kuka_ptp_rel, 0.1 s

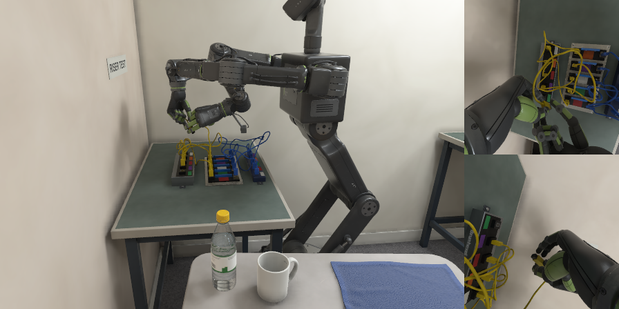R joints 103 3 -120 114 31 -95 58, 492 -19 216, 62 -61 -49, 72 70 3, 25, tips 16 26 124, 24 66 125, 6 66 125, -10 42 58, -22 41 53. L joints 96 -7 -95 49 97 -93 7, 501 -35 228, -41 51 -76, -52 55 65, 3, tips 15 -35 125, 15 -62 126, 7 -45 63, -10 -41 57, -21 -41 52. Torso joints 458. Base. Camera 520 1189 553, -14 -93 -35, -99 16 -1

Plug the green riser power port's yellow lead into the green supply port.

R: PTP_REL {A1 -0.03, A2 -0.09, A3 0.04, A4 -0.02, A5 0.03, A6 -0.07, A7 0.01}
R: GRIP(29.6)
R: SET_ring({ring_x 0.0, ring_y 0.1, ring_z 1.6})
R: SET_little({little_x -0.1, little_y -0.2, little_z 1.4})
L: GRIP(0.0)
